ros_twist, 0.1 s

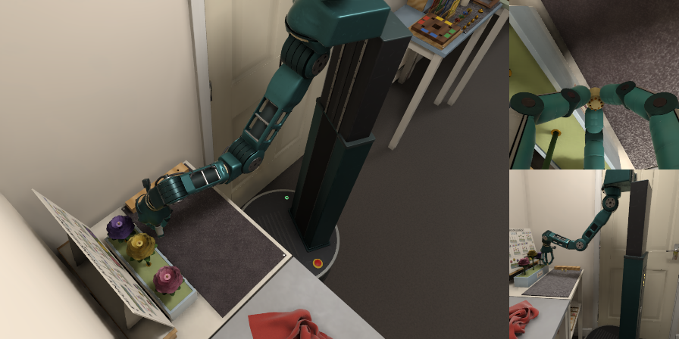R 569 135 111, 0 1 -100, -87 49 0, 12, tips 0 -13 151, 13 8 152, -13 7 152. Base. Camera 535 765 1249, -23 -53 -81, -94 34 5

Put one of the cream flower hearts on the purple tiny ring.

twist: {linear: {x: 0.093, y: -0.068, z: 0.181}, angular: {x: 0.00, y: 0.00, z: 0.00}}
gripper: {position: 0.000}
thumb: {thumb_x: 0.000, thumb_y: 0.000, thumb_z: 0.000}
index: {index_x: 0.000, index_y: 0.000, index_z: 0.000}
middle: {middle_x: 0.000, middle_y: 0.000, middle_z: 0.000}
cmd_vel: {linear: {x: 0.000, y: 0.000}, angular: {z: 0.00}}
